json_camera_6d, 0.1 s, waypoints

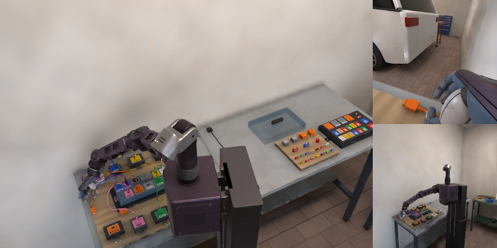R -438 348 1572, 26 95 15, -92 29 -26, 8, tips 15 25 91, 15 54 91, 5 37 62, -8 34 55, -18 33 50. Base. Camera 1311, -6 -75 -65
{"arm": {"position": [-0.438, 0.348, 1.572], "rotation": [0.292, 0.069, -0.954, -0.921, 0.291, -0.260], "gripper": 0.008, "thumb": [0.015, 0.025, 0.091], "index": [0.015, 0.054, 0.091], "middle": [0.005, 0.037, 0.062], "ring": [-0.008, 0.034, 0.055], "little": [-0.018, 0.033, 0.050]}, "base": [0.000, 0.000, 0.000]}

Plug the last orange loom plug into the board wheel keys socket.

{"arm": {"position": [-0.429, 0.383, 1.577], "rotation": [0.292, 0.069, -0.954, -0.920, 0.291, -0.261], "gripper": 0.008, "thumb": [0.015, 0.024, 0.091], "index": [0.015, 0.052, 0.092], "middle": [0.005, 0.037, 0.062], "ring": [-0.008, 0.034, 0.055], "little": [-0.017, 0.033, 0.050]}, "base": [0.000, 0.000, 0.000]}
